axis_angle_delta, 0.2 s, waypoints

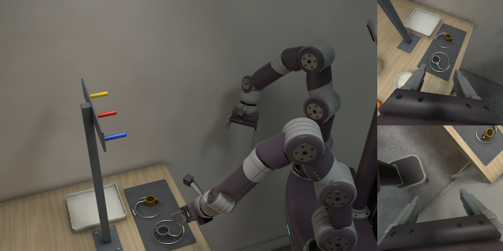R 308 -283 182, 16 24 -96, 98 -15 13, 94. L 473 85 168, 48 -46 -75, -74 -67 -7, 67. Base. Camera 380 1029 1154, 7 -82 -57, -100 -9 0

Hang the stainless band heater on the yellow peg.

right position: -0.1 0.0 0.0; rotation: 0.93 0.16 0.33 0.1
left position: 3.7 -2.3 -2.0; rotation: 0.05 0.40 0.92 6.5
base: 0.0 0.0 0.0
